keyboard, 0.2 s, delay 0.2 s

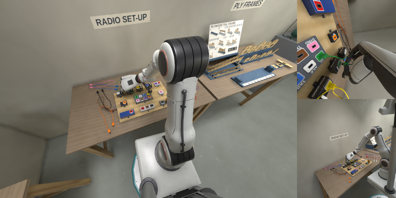R -183 643 588, -28 76 58, -90 -1 -43, 0, tips 23 53 153, 27 81 155, 9 64 89, -15 61 80, -32 60 72. Base. Camera 715, 0 81 58, 100 0 0

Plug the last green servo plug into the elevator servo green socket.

> a1 f3 w1 k1 e3 j2
